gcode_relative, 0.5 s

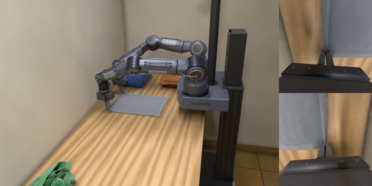R 624 -123 17, -9 1 -100, 99 -8 -9, 3. L 640 138 17, -8 1 -100, -99 8 8, 4. Base. Camera 15 1540 809, 25 -88 -41, -97 -25 -5

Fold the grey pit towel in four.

T1 G91 G1 X-25.5 Y1.4 Z57.0 A-0.1 B-0.8 C0.0 S0.0
T2 G91 G1 X-23.8 Y0.7 Z57.3 A0.0 B-0.8 C-0.1 S0.0
